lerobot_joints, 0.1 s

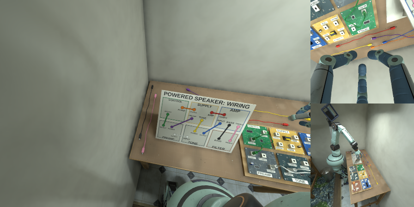R joints 44 12 116 24 38 -103, 378 -291 281, 31 -2 -95, 71 67 22, 26, tips 0 -21 147, 18 11 147, -19 11 147. Torso joints 316. Base. Camera 38 224 754, 53 11 -84, 20 -98 0
{"j1.pos": 44.1, "j2.pos": 11.6, "j3.pos": 115.6, "j4.pos": 24.2, "j5.pos": 37.9, "j6.pos": -103.1, "grip.pos": 19, "thumb_x.pos": 0.0, "thumb_y.pos": -20.8, "thumb_z.pos": 146.8, "index_x.pos": 18.4, "index_y.pos": 10.5, "index_z.pos": 146.7, "middle_x.pos": -18.6, "middle_y.pos": 11.0, "middle_z.pos": 146.8, "t1.pos": 316.1, "forward.pos": 0.0, "left.pos": 0.0, "turn_left.pos": 0.0}

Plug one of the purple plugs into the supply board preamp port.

{"j1.pos": 44.5, "j2.pos": 11.0, "j3.pos": 116.2, "j4.pos": 24.5, "j5.pos": 38.0, "j6.pos": -103.7, "grip.pos": 18, "thumb_x.pos": 0.0, "thumb_y.pos": -20.3, "thumb_z.pos": 146.5, "index_x.pos": 18.5, "index_y.pos": 10.9, "index_z.pos": 146.7, "middle_x.pos": -19.2, "middle_y.pos": 11.0, "middle_z.pos": 146.8, "t1.pos": 315.8, "forward.pos": 30.4, "left.pos": -4.0, "turn_left.pos": 0.0}
